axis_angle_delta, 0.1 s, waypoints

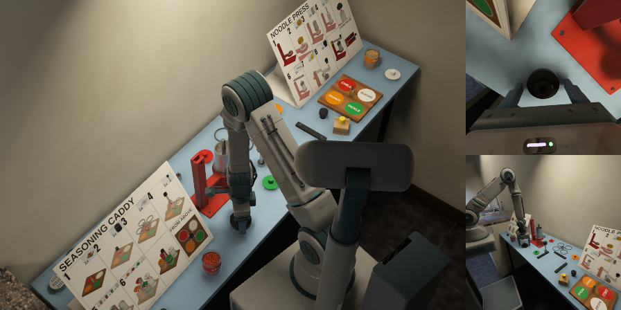R 405 -19 20, 0 0 -100, 84 -55 0, 85. Base. Camera -374 612 1586, 49 -38 -78, -64 -77 -3

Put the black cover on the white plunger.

position: 0.0 0.0 -0.5; rotation: 0.64 -0.76 0.09 0.3
base: 0.0 0.0 0.0
